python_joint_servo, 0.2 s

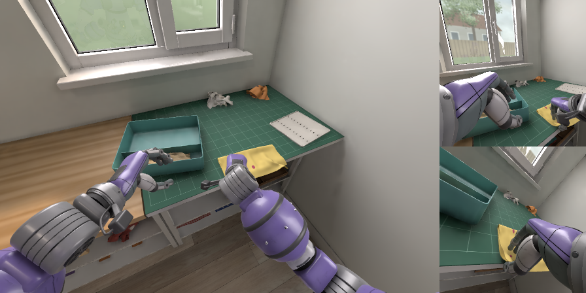R joints 37 13 -32 112 -20 -80 48, 514 -106 19, 22 -6 -97, 94 -24 23, 27, tips 15 19 124, 21 60 125, 4 61 125, -12 63 121. L joints 26 43 -22 143 13 -52 64, 440 83 171, 38 -55 -74, -90 -5 -42, 40, tips 15 -19 124, 21 -74 125, 4 -74 125, -12 -75 121. Torso joints 431. Base. Head -8 45. Camera 167 -11 516, 70 -10 -71, -14 -99 0
right.servo_j([0.641, 0.220, -0.562, 1.951, -0.353, -1.396, 0.831])
right.gripper.move(0.027)
right.move_thumb(0.015, 0.019, 0.124)
right.move_index(0.021, 0.060, 0.125)
right.move_middle(0.004, 0.061, 0.125)
right.move_ring(-0.012, 0.063, 0.121)
left.servo_j([0.461, 0.745, -0.389, 2.495, 0.223, -0.914, 1.109])
left.gripper.move(0.040)
left.move_thumb(0.015, -0.019, 0.124)
left.move_index(0.021, -0.074, 0.125)
left.move_middle(0.004, -0.074, 0.125)
left.move_ring(-0.012, -0.075, 0.121)
torso.move(0.431)
base.move(0.000, 0.000, 0.000)
head.move(-0.141, 0.784)

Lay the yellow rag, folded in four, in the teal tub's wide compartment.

right.servo_j([0.639, 0.219, -0.558, 1.954, -0.342, -1.406, 0.826])
right.gripper.move(0.023)
right.move_index(0.021, 0.055, 0.125)
right.move_middle(0.004, 0.057, 0.125)
right.move_ring(-0.012, 0.059, 0.121)
left.move_middle(0.004, -0.075, 0.125)
head.move(-0.139, 0.784)
